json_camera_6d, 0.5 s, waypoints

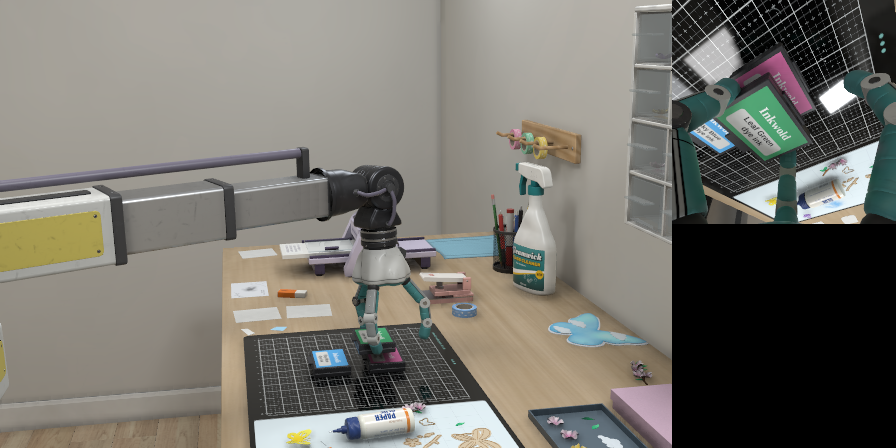R 82 183 1376, 7 98 16, 59 9 -80, 94, tips 0 -50 148, 55 32 147, -42 30 148. Camera 548, -3 -97 -22
{"arm": {"position": [0.082, 0.183, 1.376], "rotation": [0.805, -0.152, 0.573, 0.589, 0.086, -0.804], "gripper": 0.094, "thumb": [0.000, -0.050, 0.148], "index": [0.055, 0.032, 0.147], "middle": [-0.042, 0.030, 0.148]}}

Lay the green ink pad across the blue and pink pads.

{"arm": {"position": [0.054, 0.182, 1.380], "rotation": [0.818, -0.148, 0.556, 0.571, 0.088, -0.816], "gripper": 0.079, "thumb": [0.000, -0.035, 0.146], "index": [0.055, 0.032, 0.147], "middle": [-0.030, 0.013, 0.146]}}
